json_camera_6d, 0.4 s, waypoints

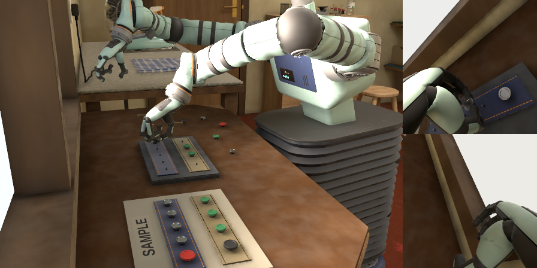R -252 -154 1140, 0 94 34, -65 25 -72, 34, tips 12 8 93, 13 71 94, 6 36 62. L -108 21 1000, 0 94 34, 84 -18 51, 6, tips 15 -26 90, 15 -51 92, 5 -37 55. Base. Camera 406, 0 -94 -34
{"right": {"position": [-0.252, -0.154, 1.140], "rotation": [0.761, 0.222, -0.610, -0.649, 0.253, -0.718], "gripper": 0.034, "thumb": [0.012, 0.008, 0.093], "index": [0.013, 0.071, 0.094], "middle": [0.006, 0.036, 0.062]}, "left": {"position": [-0.108, 0.021, 1.000], "rotation": [-0.541, -0.285, 0.791, 0.841, -0.184, 0.509], "gripper": 0.006, "thumb": [0.015, -0.026, 0.090], "index": [0.015, -0.051, 0.092], "middle": [0.005, -0.037, 0.055]}, "base": [0.000, 0.000, 0.000]}

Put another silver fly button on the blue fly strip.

{"right": {"position": [-0.252, -0.154, 1.140], "rotation": [0.761, 0.221, -0.610, -0.649, 0.254, -0.717], "gripper": 0.034, "thumb": [0.012, 0.007, 0.093], "index": [0.012, 0.072, 0.094], "middle": [0.006, 0.036, 0.063]}, "left": {"position": [-0.111, 0.029, 1.007], "rotation": [-0.541, -0.284, 0.791, 0.841, -0.184, 0.509], "gripper": 0.002, "thumb": [0.015, -0.028, 0.089], "index": [0.016, -0.048, 0.090], "middle": [0.005, -0.037, 0.055]}, "base": [0.000, 0.000, 0.000]}
